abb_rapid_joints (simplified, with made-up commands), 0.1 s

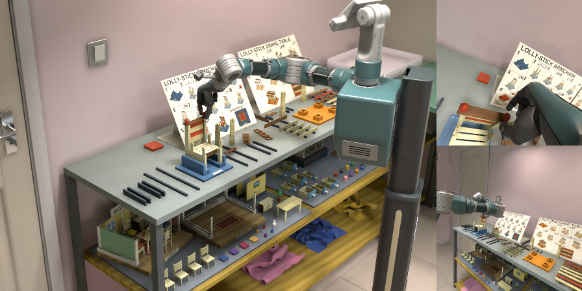R joints 83 31 -73 99 46 -105 96, 611 -87 188, 7 8 -99, 79 -61 1, 12, tips 15 27 124, 15 67 125, 6 42 71, -10 41 62, -21 38 57. Torso joints 657. Base. Camera -211 1771 1037, 34 -83 -43, -92 -38 1
MoveAbsJ [82.6,31.4,-73.0,99.3,46.4,-104.6,96.3], v10, fine, tool0;
g_MoveTo 12.5;
Set_thumb [14.8,27.1,124.2];
Set_index [15.0,67.2,125.5];
Set_middle [6.2,41.9,70.9];
Set_ring [-9.7,41.1,62.4];
Set_little [-21.0,38.1,57.2];
Set_torso [656.9];
Set_base [0.0,0.0,0.0];

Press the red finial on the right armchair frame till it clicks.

MoveAbsJ [83.0,31.4,-72.6,99.3,46.7,-105.0,96.0], v20, fine, tool0;
g_MoveTo 12.2;
Set_thumb [14.8,26.9,124.1];
Set_index [14.9,66.6,125.4];
Set_middle [6.2,42.0,72.4];
Set_ring [-9.7,41.1,64.3];
Set_little [-21.0,38.3,58.9];
Set_base [0.0,0.1,0.0];
